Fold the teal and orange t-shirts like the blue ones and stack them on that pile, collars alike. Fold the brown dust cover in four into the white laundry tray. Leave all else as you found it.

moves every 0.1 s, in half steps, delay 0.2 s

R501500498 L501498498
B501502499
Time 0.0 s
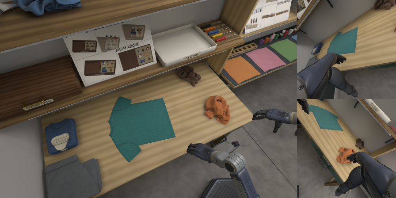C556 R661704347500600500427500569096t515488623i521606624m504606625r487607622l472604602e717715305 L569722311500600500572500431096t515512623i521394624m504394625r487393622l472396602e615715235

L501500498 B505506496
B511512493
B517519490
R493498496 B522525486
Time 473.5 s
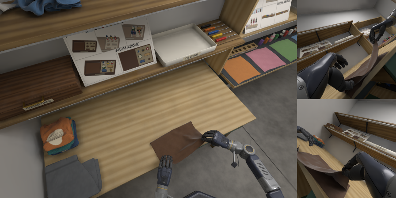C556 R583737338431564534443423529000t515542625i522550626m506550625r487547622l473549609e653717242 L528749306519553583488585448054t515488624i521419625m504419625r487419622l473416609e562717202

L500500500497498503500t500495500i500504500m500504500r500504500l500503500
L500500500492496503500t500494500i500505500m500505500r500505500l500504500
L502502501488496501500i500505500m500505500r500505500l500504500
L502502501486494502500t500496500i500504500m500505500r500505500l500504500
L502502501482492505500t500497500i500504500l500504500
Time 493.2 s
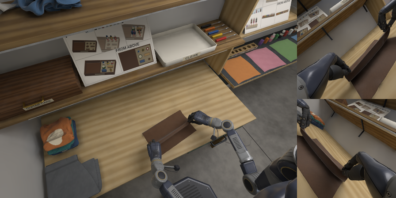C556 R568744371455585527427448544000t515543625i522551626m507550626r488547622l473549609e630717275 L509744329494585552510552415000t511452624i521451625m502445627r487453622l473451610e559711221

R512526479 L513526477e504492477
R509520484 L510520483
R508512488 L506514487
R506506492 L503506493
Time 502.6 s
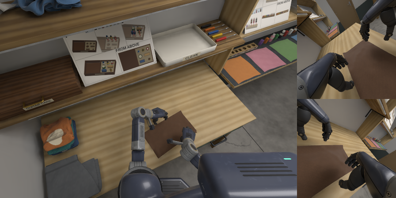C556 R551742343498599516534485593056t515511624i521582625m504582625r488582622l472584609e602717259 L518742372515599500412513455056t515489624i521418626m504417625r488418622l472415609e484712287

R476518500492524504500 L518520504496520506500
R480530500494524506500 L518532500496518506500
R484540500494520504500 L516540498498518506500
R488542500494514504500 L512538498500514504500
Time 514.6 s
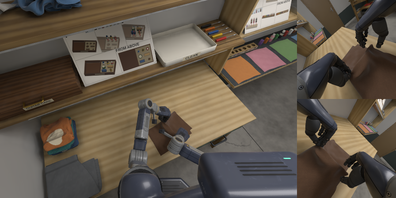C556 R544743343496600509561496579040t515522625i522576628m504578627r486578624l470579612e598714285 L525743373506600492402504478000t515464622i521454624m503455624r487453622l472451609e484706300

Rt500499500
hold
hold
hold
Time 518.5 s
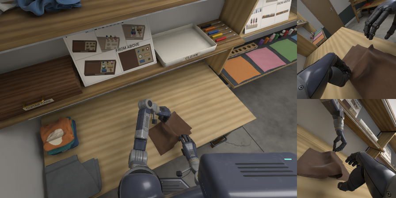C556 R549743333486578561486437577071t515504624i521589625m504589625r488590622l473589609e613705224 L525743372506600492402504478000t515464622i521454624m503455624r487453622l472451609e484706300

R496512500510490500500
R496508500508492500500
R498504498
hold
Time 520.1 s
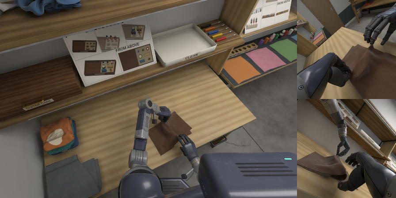C556 R548748335470565570475424560071t515504624i521589625m504589625r488590622l473589609e625707236 L525743372506600492402504478000t515464622i521454624m503455624r487453622l472451609e484706300

R496500510504494502500
R496500512504494502500
R494500514504494502500e506506526
R492500514e502508528
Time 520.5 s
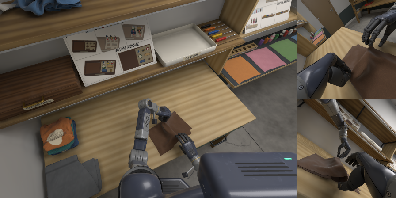C556 R547748338465562570473421555071t515504624i521589625m504589625r488590622l473589609e626708240 L525743372506600492402504478000t515464622i521454624m503455624r487453622l472451609e484706300

R490502516502500500500e494508522
R488502520e488510520
R486500522e486510520
R486500520
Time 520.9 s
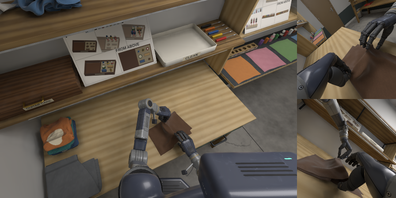C556 R544749342463560571472420553071t515504624i521589625m504589625r488590622l473589609e627710245 L525743372506600492402504478000t515464622i521454624m503455624r487453622l472451609e484706300

R486498518
R486500518
R486498518
R488498516
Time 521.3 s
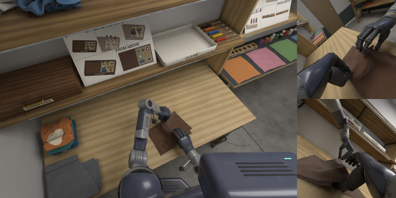C556 R541749347463560571472420553071t515504624i521589625m504589625r488590622l473589609e623712249 L525743372506600493402504478000t515464622i521454624m503455624r487453622l472451609e484706300

R488500514
R490500510
R494498508
R498498504
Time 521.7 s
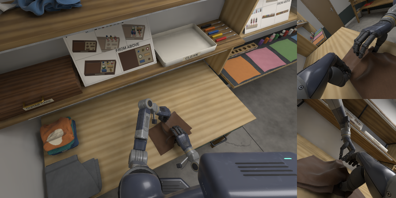C556 R538749351463560571472420553071t515504624i521589625m504589625r488590622l473589609e619713251 L525743372506600492402504478000t515464622i521454624m503455624r487453622l472451609e484706300

hold
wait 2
R500502498
hold
R500502498
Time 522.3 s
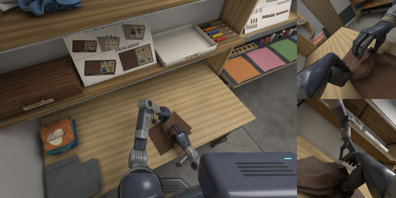C556 R538749352463560571472420553071t515504624i521589625m504589625r488590622l473589609e618714251 L525743372506600492402504478000t515464622i521454624m503455624r487453622l472451609e484706300

R500502498
R500502498
hold
hold
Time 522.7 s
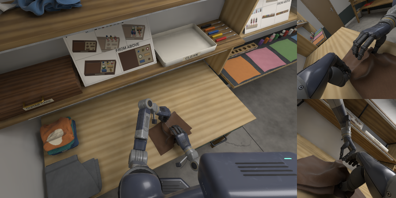C556 R538750352463560571472420553070t515504624i521589625m504589625r488590622l473589609e618714252 L525743372506600492402504478000t515464622i521454624m503455624r487453622l472451609e484706300

R500502498
hold
Rt500498500
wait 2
Rt500497499 B496497500
Rt500496499 B486491500
L502498496500500500500 B474482500
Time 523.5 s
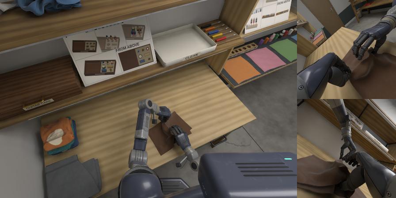C556 R538750352463560571472420553068t515506625i521589625m504589625r488590622l473589609e618714252 L525743372506600492402504478000t515464622i521454624m503455624r487453622l472451609e484706300

Rt499494500 B464476500
Rt499493500 L508492488 B460473500
B463475500
Rt500495500 B472482500
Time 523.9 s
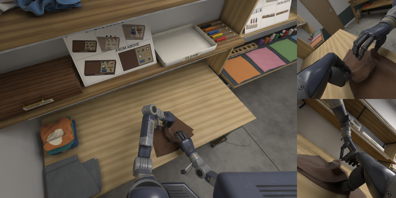C556 R546750340463560571472420553069t515506624i521589625m504589625r488590622l473589609e625714242 L533743360506599492402505478000t515464622i521454624m503455624r487453622l472451609e491706290

Rt500496500 B486491500
hold
hold
hold
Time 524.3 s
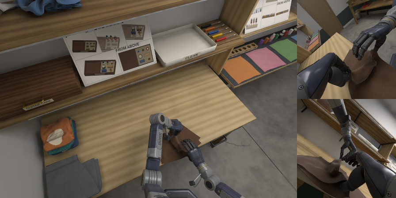C556 R554749328463560571472420553071t515503624i521589625m504589625r488590622l473589609e633714230 L541742349506600493402504479000t515464622i521454624m503455624r487453622l472451609e500706278

hold
hold
hold
hold
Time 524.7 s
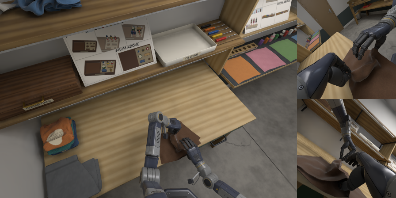C556 R552750330463560570472420553069t515506625i521589625m504589625r488590622l473590609e633714230 L540743351506599492402505478000t515464622i521454624m503455624r487453622l472451609e499706278

Rt500494499
hold
R500498498
hold
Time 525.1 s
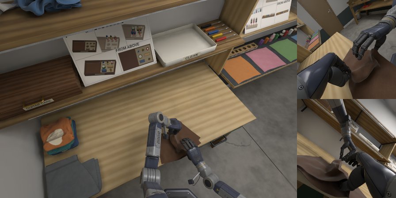C556 R553750330463560571472420553070t515505624i521589625m504589625r488590622l473590609e633714230 L540743350506599492402504478000t515464622i521454624m503455624r487453622l472451609e500706278

R500500496
R502502494 L502498494
R504502492 L502498492
R504502490 L504500490
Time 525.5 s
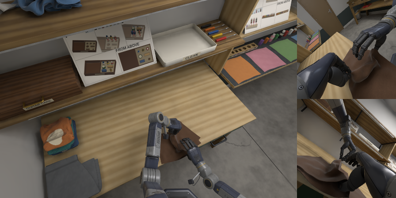C556 R553750330463560571472420553071t515504624i521589625m504589625r488590622l473590609e633714230 L540743350506600492402505478000t515464622i521454624m503455624r487453622l472451609e500706278

R504502490 L504500490
R504502492
hold
L500498496
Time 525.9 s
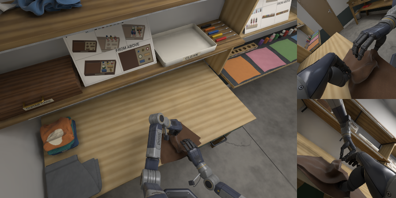C556 R553750328463560571472420553071t515504624i521589625m504589625r488590622l473590609e634714229 L541743349506600492402504478000t515464622i521454624m503455624r487453622l472451609e500707277

hold
Rt501496500
hold
R500500496
R500498496500502500500
R500494498500504500500
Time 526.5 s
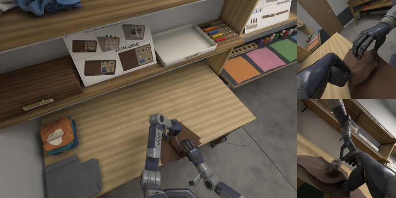C556 R554750328463560571472420553070t515504624i521589625m504589625r488590622l473590609e634713229 L541743348506600492402504478000t515464622i521454624m503455624r487453622l472451609e500707276

R500492496502504500500
R502490494502504502500t500497500
R502492494502506502500t499501500
R504494492t499503500
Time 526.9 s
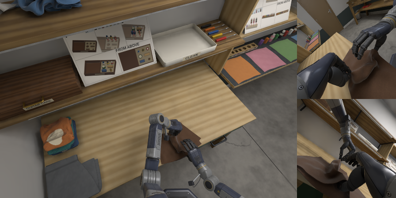C556 R554749328464560572473420553073t516501624i521589625m504589625r488590622l473590609e634713229 L541743349506599492402504478000t515464622i521454624m503455624r487453622l472451609e500707276

R504496488t500504500
R506496484
R508498482t500501500
R506500482
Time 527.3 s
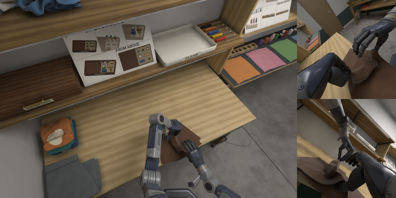C556 R554748326466559573475419554072t515503624i521589625m504589625r488590622l473590609e635713228 L541743349506599492402504478000t515464622i521454624m503455624r487453622l472451609e500707276

R504498486
R502498492
hold
R500500498
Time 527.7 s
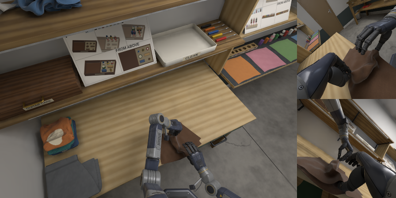C556 R556747323466559573475419554071t515504624i521589625m504589625r488590622l473590609e638712226 L541743348506600492402504478000t515464622i521454624m503455624r487453622l472451609e500707276

hold
Rt500499500i500501500m500502500r500501500l499503499
R502500492t500491500i500509500m500509500r500509500l500507497
R504500486l500508497
R506500480t500494500
R506502478l499504498
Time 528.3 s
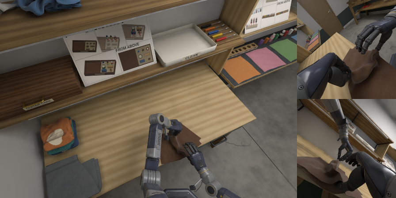C556 R556748323466559573475419554073t515503624i521590625m504591625r488591622l473591608e638712226 L541743349506599492402504478000t515464622i521454624m503455624r487453622l472451609e500707276

R504506482
R500512490
R500522496
R500530498l500499500 L500500500
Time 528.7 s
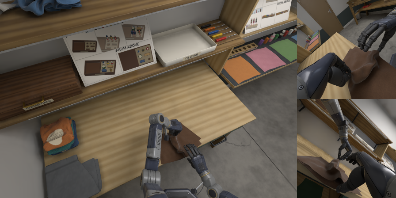C556 R557748318466559573475419554088t515495624i521598625m504598625r488599622l472599605e640711225 L541743348506600492402504478000t515464622i521454624m503455624r487453622l472451609e500707276

R498526500
R498518502l500501500
R494512510l500501500
R492506518
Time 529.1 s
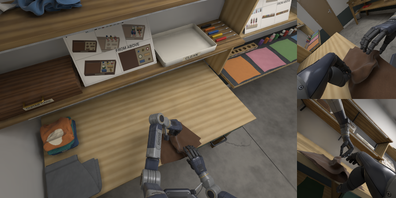C556 R557753318466559573475419553088t515495624i521598625m504598625r488599622l472598605e639712227 L541743349506599492402504478000t515464622i521454624m503455624r487453622l472451609e500707276

R492502518
R492500514
R494500508
R498500502
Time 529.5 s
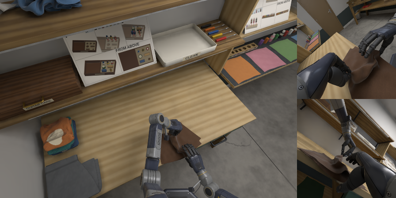C556 R556756322466559573475419553088t515495624i521598625m504598625r488599622l472599605e636713229 L541743349506600492402504478000t515464622i521454624m503455624r487453622l472451609e500707276

hold
hold
R500498502
R498496506502500500500
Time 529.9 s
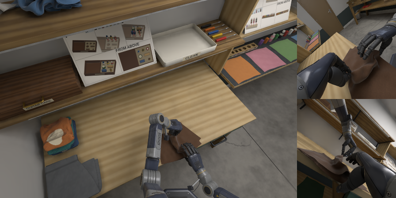C556 R555756323466559573475419554088t515495624i521598625m504598625r488599622l472599605e635713229 L541743349506600492402504478000t515464622i521454624m503455624r487453622l472451609e500707276

R496494506
R498492506
R500490504
R500488500
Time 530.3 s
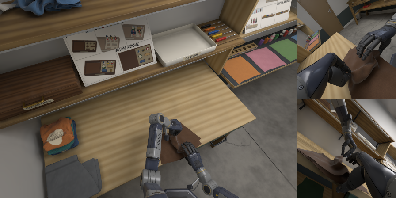C556 R554755324466558573475419553088t515495624i521598625m504598625r488599622l472599605e634714230 L541743349506599492402504478000t515464622i521454624m503455624r487453622l472451609e500707276

R500486498
R500482498
R500482498
R500484498
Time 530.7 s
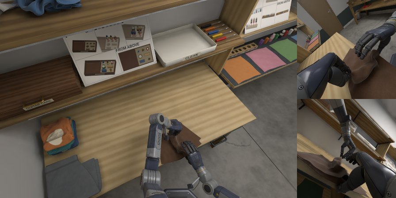C556 R554753325466558573475419553088t515495624i521598625m504598625r488599622l472599605e634713229 L541743349506599492402504478000t515464622i521454624m503455624r487453622l472451609e500707276

R500484500
R498484502
R498486502
R498488500
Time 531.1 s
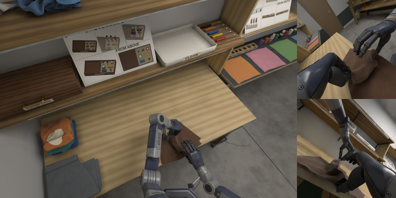C556 R554749325466558574475419553088t515495624i521598625m504598625r488599622l472599605e635713228 L541743349506599492402504478000t515464622i521454624m503455624r487453622l472451609e500707276

R500490500
R500492500
hold
hold
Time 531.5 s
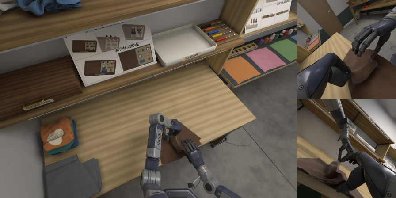C556 R554747326466558573475419553088t515495624i521598625m504598625r488599622l472599605e635713228 L541743349506599492402504478000t515464622i521454624m503455624r487453622l472451609e500707276

hold
R500500498t500505500i500495500m500495500r500496500
R500502496
R502504496t500505500i500495500m500495500r500496500
R502504496t500505500i500495500m500495500r500496500
R502504496t500505500i500495500m500495500r500496500
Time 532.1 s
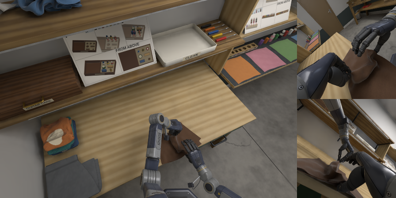C556 R554747326466558574475419553082t515498625i521595625m504595625r488596622l472599605e635713228 L541743349506599492402504478000t515464622i521454624m503455624r487453622l472451609e500707276

R500504494t500505500i500495500m500495500r500496500l500503498
R500502494t500504500i500495500m500495500r500496500
R502502496t500504500i500495500m500495500r500496500l500504498
R502504496t500504500i500495500m500495500r500496500l500504498
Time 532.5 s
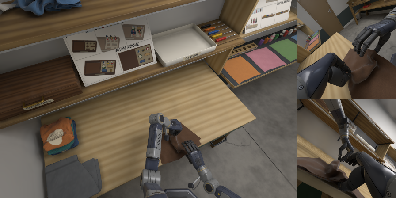C556 R554748325466558574475419553069t515505624i521588625m504588625r488591622l472599605e636713228 L541743349506599492402504478000t515464622i521454624m503455624r487453622l472451609e500707276

R502504496t500504500i500495500m500495500r500495500
R500502494t500504500i500495500m500495500r500495500
R500502494t500504500i500495500m500495500r500495500
R502504496t500504500i500495500m500495500r500495500
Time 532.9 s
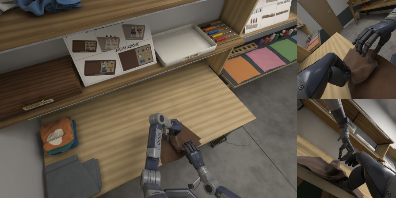C556 R555749325466558574475419553058t515509624i521581625m504582625r488586622l472604602e636713228 L541743349506599492402504478000t515464622i521454624m503455624r487453622l472451609e500707276

R502504496t500504500i500495500m500495500r500495500
Rt500503500i500495500m500495500r500495500
R500502496t500503500i500495500m500495500r500495500
R500504494t500503500i500495500m500495500r500495500
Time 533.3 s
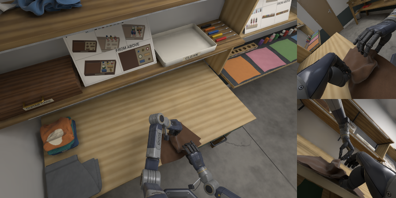C556 R555750324466558573475419553048t515513624i521576625m504576625r488580622l472605602e636713228 L541743349506599492402504478000t515464622i521454624m503455624r487453622l472451609e500707276

Rt500503500i500495500m500495500r500495500
R502502496t500503500i500495500m500495500r500495500
R502504496t500504500i500495500m500495500r500494500
R502504496t500504500i500495500m500495500r500494500
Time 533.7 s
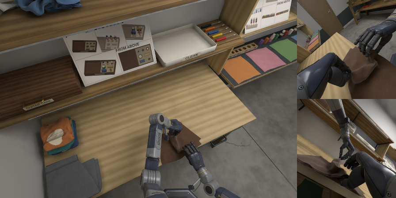C556 R555750323466558574475419553037t515517624i521569625m504569625r488573622l472605602e636713228 L541743349506599492402504478000t515464622i521454624m503455624r487453622l472451609e500707276

R502502496t500504500i500495500m500495500r500494500
R502502496t500504500i500495500m500495500r500494500
R500502494t500504500i500495500m500495500r500494500
R500502494t500504500i500495500m500495500r500494500
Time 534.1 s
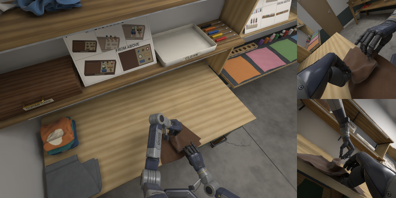C556 R555751323466558573475419553026t515522625i521562625m504563625r488565622l472605602e637713228 L541743349506599492402504478000t515464622i521454624m503455624r487453622l472451609e500707276

R502504496t500505500i500494500m500495500r500494500
R502504496t500505500i500494500m500495500r500494500
R502504496t499505500i500494500m500495500r500494500
Rt499505500i500494499m500495500r500494500
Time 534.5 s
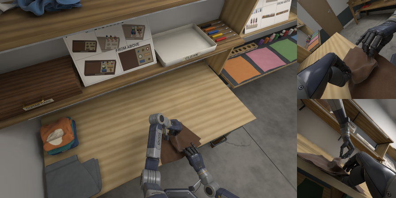C556 R556752322466558574475419553015t516526625i521556626m504556625r488558622l472605602e637712228 L541743349506599492402504478000t515464622i521454624m503455624r487453622l472451609e500707276

R500502496t500505500i500494499m500495500r500494499
Rt500505500m500495500r500495499
Rt500505499
Rt500507499
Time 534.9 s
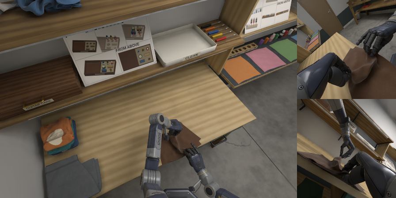C556 R556753322466558574475419553003t515532625i521549625m504550626r488550622l472605602e637712228 L541743349506599492402504478000t515464622i521454624m503455624r487453622l472451609e500707276

Rt500504499i500498499m500498499
Rt502517494i499491496m500494496l500499501
Rt503531487i498484493m501490495
Rt505540480i497480490m501488493l500498501
hold
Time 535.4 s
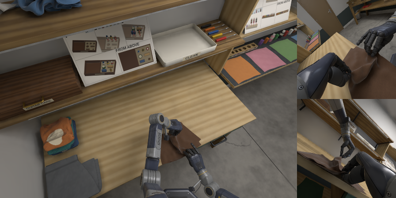C556 R556753322466558573475419553000t515533625i521547625m504549626r488547621l472605602e637712228 L541743349506599492402504478000t515464622i521454624m503455624r487453622l472451609e500707276

hold
hold
hold
R500492498500502498500 L500492500
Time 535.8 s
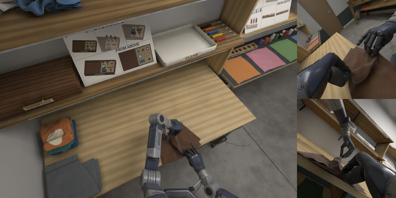C556 R556753322466558574475419553000t515534625i521547625m505547626r488547621l472602603e637712228 L541743349506599492402504478000t515464622i521454624m503455624r487453622l472451609e500707276

R502482496498504498500 L498486502
R502470496494504498500 L496478506
R500462496492502498500 L496472508500498500500
R500456498492504496500 L496466508
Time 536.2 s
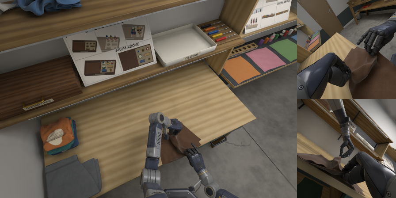C556 R556751322467559574475419554000t515534625i521548625m505547626r488547621l472603603e637712227 L541742349506600492402504479000t515464622i521454624m503455624r487453622l472451609e500707277

R502452498492506496500 L496464508502496498500
R502450498492504496500 L496462506
R500450498492504496500e484498472 L498462504500496496500
R500450500492504498500e480498474 L498462504500496496500
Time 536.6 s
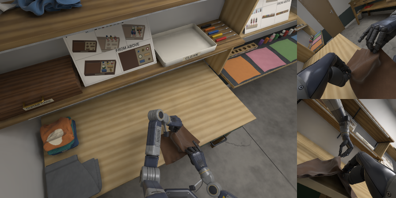C556 R557741321472565570475424560000t515535625i521548625m505547626r488547621l472603603e638711222 L540734351507599493403505476000t515464622i521454624m503455624r487453622l472451609e499705279

R502450502494504498500 L498462504502496496500
R502448502494504498500 L498462506502496496500
R502450502492504498500 L498462504500496498500
R504450504492504496500 L498460502500496498500
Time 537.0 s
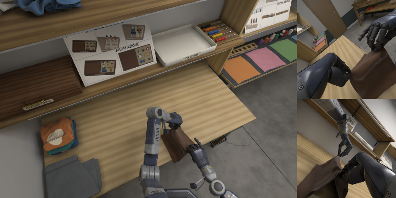C556 R557731322475570567476428565000t515535625i521548625m505547626r488547621l472603603e635710217 L540726353510599494404509474000t515464622i521454624m503455624r487453622l472451609e499704281

R504450506492504496500 L500460502502496496500
R504452506492504496500 L500460502502496496500
R504452506492504496500 L500460502502496496500t504470485
R504456506494504498500 L502464502500496496500
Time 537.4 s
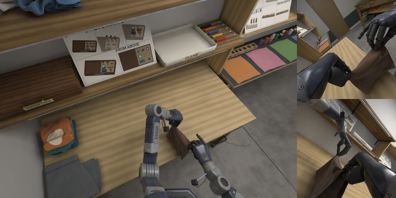C556 R558720323479574563476433571000t515535625i521548625m505547626r488547621l472603603e632711218 L539718354513599495405511471000t515464622i521453624m503455624r487453622l472451609e498702283

R502460506494504498500 L502468500
R502468504 L502474498500498498500
R502476502496502498500 L500480498
hold
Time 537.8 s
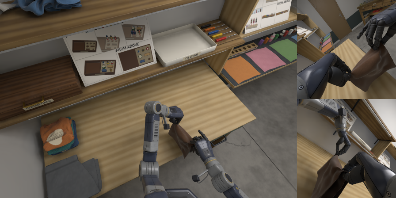C556 R558712325482578560477437574000t515535625i521548625m505547626r488547621l472603603e629714223 L540711354515599495406513469000t515464622i521453624m503455624r487453622l472451609e498701286

R502496498500500500500
hold
hold
hold
